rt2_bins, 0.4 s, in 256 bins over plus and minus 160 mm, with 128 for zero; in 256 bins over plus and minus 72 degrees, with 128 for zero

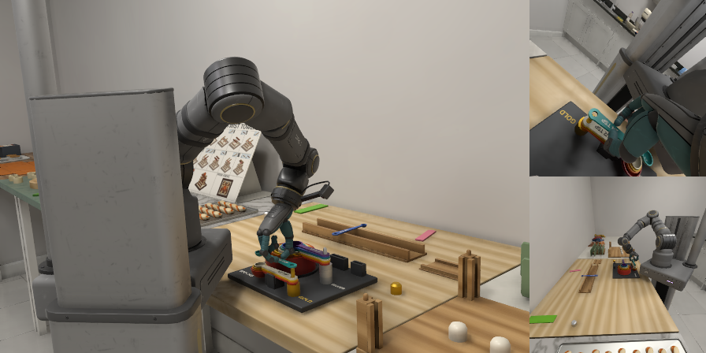R 85 -215 72, -9 -11 -99, -73 69 -1, 3, tips 15 26 91, 16 47 92, 6 37 53. Base. Camera -932 -373 444, 97 17 -19, 16 -99 -6

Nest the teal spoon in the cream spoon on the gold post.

0 129 128 127 127 129 128 253 128 128 128 128 128 128 128 128 128 128 128 128
